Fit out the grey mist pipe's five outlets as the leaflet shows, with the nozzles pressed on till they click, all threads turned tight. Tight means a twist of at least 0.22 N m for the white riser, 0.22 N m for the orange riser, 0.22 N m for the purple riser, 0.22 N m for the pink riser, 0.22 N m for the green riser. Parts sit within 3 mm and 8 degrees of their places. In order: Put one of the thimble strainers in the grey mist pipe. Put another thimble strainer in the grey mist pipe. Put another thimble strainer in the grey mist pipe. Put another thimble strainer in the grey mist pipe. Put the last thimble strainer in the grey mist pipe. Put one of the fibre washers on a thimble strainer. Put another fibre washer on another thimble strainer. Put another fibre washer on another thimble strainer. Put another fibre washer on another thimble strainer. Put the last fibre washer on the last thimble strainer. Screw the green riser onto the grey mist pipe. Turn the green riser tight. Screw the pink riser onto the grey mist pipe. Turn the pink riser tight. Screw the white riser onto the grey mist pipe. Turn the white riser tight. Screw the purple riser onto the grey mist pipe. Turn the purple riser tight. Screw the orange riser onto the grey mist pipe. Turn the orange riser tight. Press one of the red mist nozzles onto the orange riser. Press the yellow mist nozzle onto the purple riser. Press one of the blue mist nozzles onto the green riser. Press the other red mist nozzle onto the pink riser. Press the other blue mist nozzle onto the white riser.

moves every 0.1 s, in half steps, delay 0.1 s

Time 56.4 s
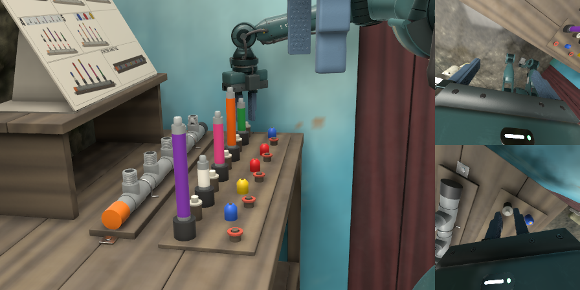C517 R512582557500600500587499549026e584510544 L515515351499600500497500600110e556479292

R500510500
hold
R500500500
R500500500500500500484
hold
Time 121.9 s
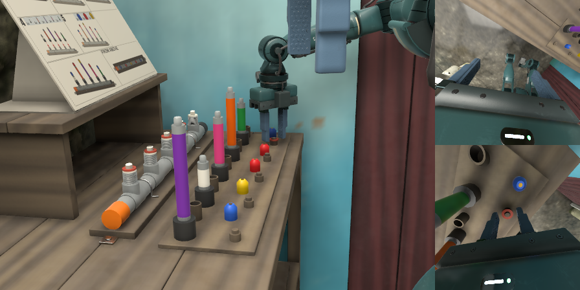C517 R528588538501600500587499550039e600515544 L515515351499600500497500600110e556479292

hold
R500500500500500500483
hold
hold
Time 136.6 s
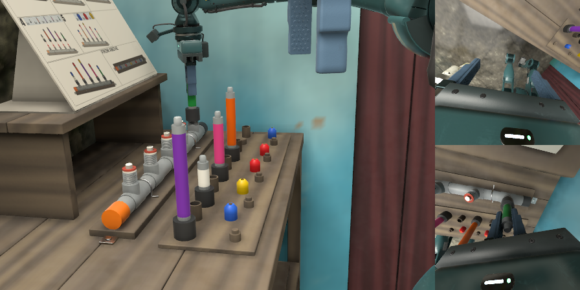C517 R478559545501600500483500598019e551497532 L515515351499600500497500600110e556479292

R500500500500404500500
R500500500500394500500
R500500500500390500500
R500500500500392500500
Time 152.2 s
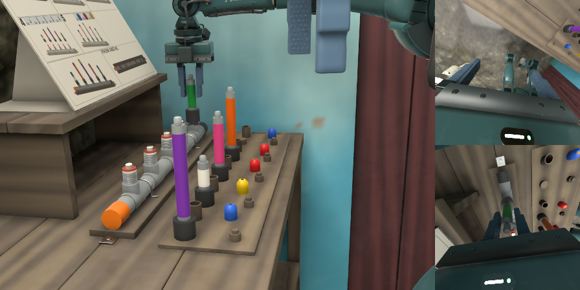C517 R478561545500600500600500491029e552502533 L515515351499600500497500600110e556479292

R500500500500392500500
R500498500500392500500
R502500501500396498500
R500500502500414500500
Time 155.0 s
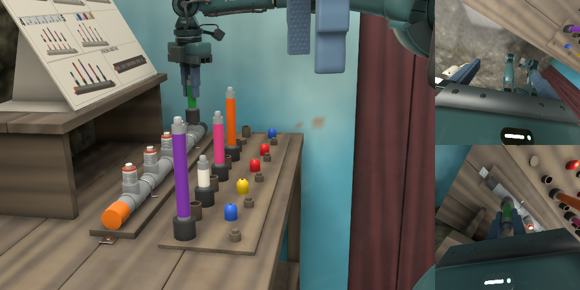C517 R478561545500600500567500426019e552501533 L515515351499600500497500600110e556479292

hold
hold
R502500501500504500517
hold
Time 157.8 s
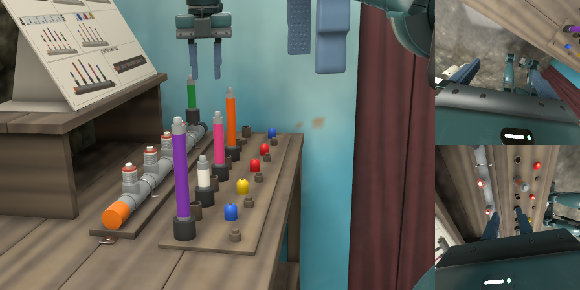C517 R489544504500600500600500492036e557494534 L515515351499600500497500600110e556479292

R514512443500466498500
R516516440500468500500
R515524438500468500500
R514532441498470500500
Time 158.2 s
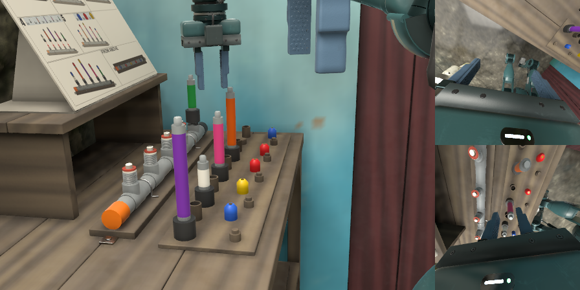C517 R492546491501600501598499518036e554494533 L515515351499600500497500600110e556479292

R508534459498480500500
R505530480500488500500
R502518493
R500508500
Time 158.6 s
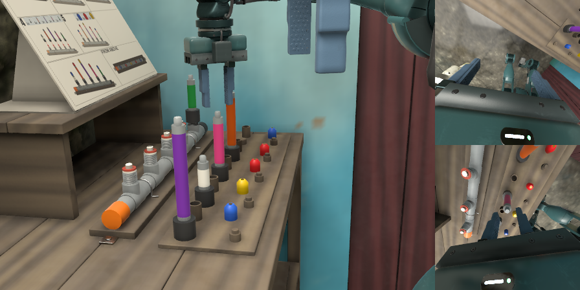C517 R494554482501600501594499535036e551496531 L515515351499600500497500600110e556479292

hold
hold
R500500500
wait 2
R500524500
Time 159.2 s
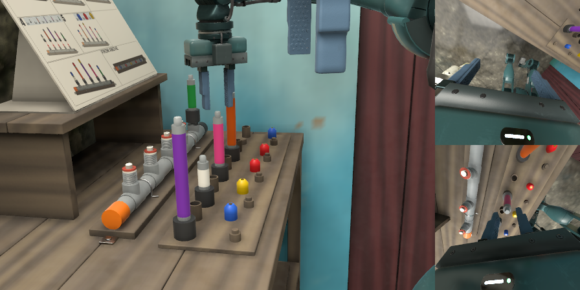C517 R494554482500600500594499534036e550496531 L515515351499600500497500600110e556479292

R498546500e496508499
R498556500e496510499
R500552500
R502540500
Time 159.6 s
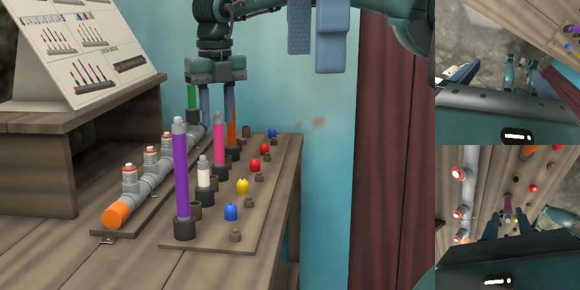C517 R494564482501600501594499534036e550498531 L515515351499600500497500600110e556479292

R500526500
R500512500
hold
hold
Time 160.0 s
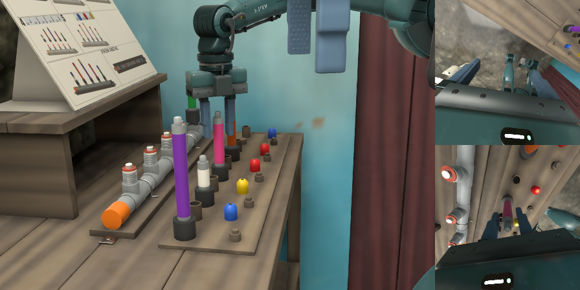C517 R494569482501600501594499534036e549500531 L515515351499600500497500600110e556479292

R500500500500500500464
hold
hold
hold
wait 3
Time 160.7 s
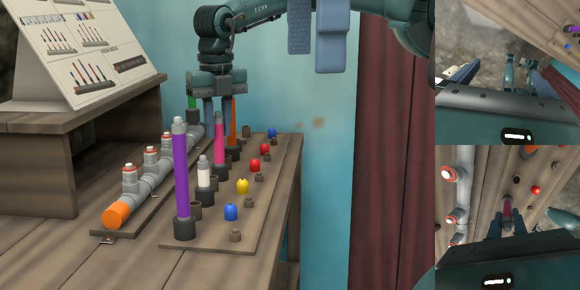C517 R494569482501600501594499534020e549500531 L515515351499600500497500600110e556479292

hold
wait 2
R498480500500498500500
R495458505500494500500
R489444521500484500500
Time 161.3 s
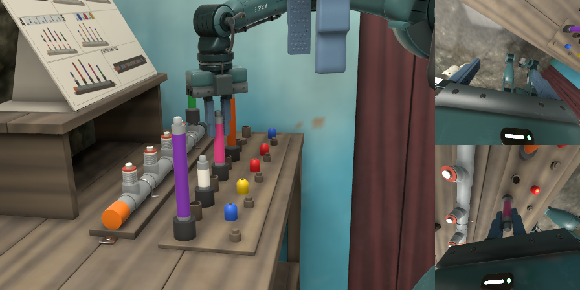C517 R494567482501600501594499535019e549499531 L515515351499600500497500600110e556479292

R481440538500474500500
R476444543500468500500
R474454544500468500500
R476462543500468500500
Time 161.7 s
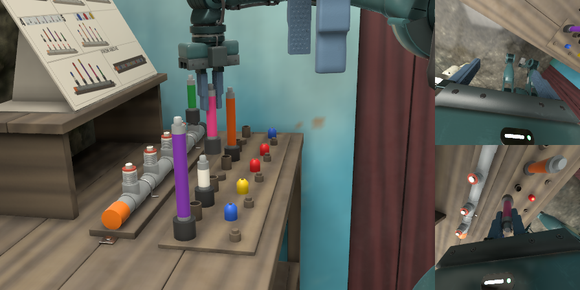C517 R490555489500600500586500551019e551497532 L515515351499600500497500600110e556479292

R476464543500466500500
R476466543500466500500e499484496
R476470543502466500500e497486495
R476472543502466500500
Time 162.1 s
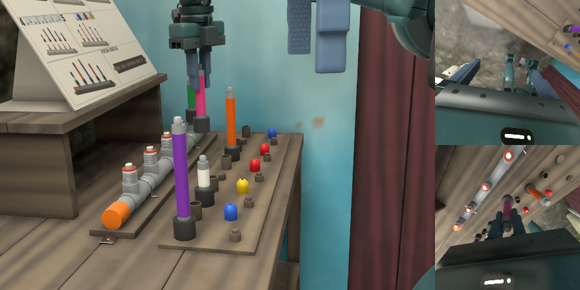C517 R485547498501600500571500571019e552495532 L515515351499600500497500600110e556479292

R474474546500466500500
R471476550500466502500
R470484555500466502500
R469500557500468500500
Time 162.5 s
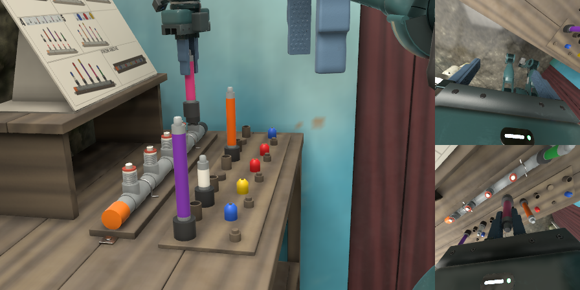C517 R479541509501600500550500587019e550494530 L515515351499600500497500600110e556479292

R469516555502472500500
R477528539502480500500
R488532519500488502500
R496524507
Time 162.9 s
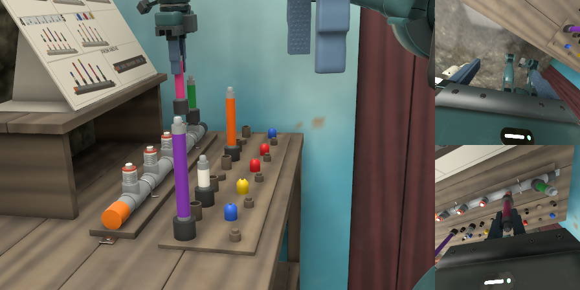C517 R473543520501600500531500595019e547495528 L515515351499600500497500600110e556479292

R500512502
R500506498
R500504498
hold
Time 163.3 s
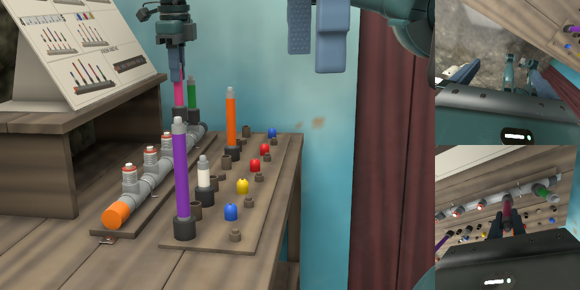C517 R472547521500600500529500596019e547497529 L515515351499600500497500600110e556479292

hold
hold
R500504500
R500506500
R500506500
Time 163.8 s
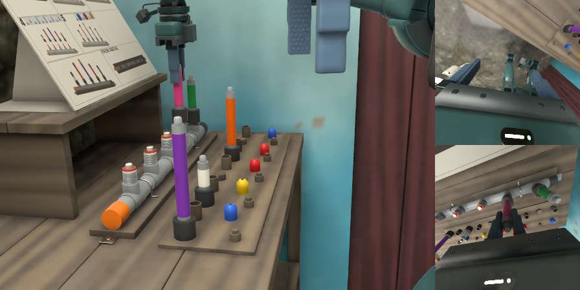C517 R472548521500600500529500596019e547497529 L515515351499600500497500600110e556479292

R500506500
R500508500
R500508500
R500508500
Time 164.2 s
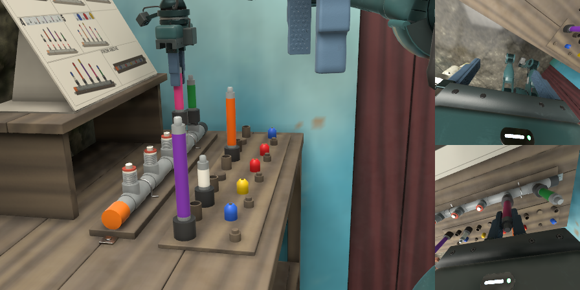C517 R472549521500600500529500596019e547497529 L515515351499600500497500600110e556479292

R500508500
R500512500
R500514500
R500512500
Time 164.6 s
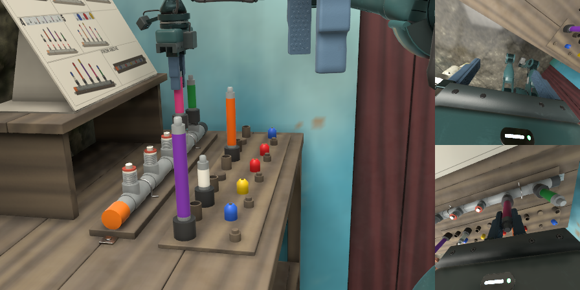C517 R472552521500600500529500596019e547498529 L515515351499600500497500600110e556479292

R500508500
R500506500
hold
hold
R500506500500544498500e500494498
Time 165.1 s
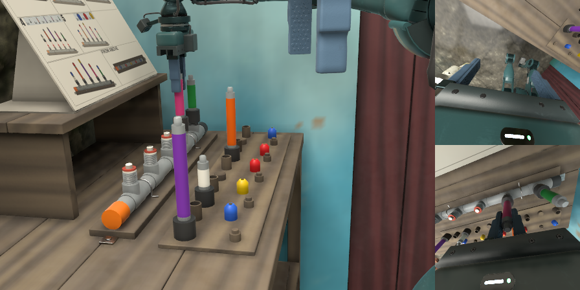C517 R472553521500600500529500596019e547499529 L515515351499600500497500600110e556479292

R500506500500588498500
R500506500500602500500
R500506500500606500500
R500506500500606500500
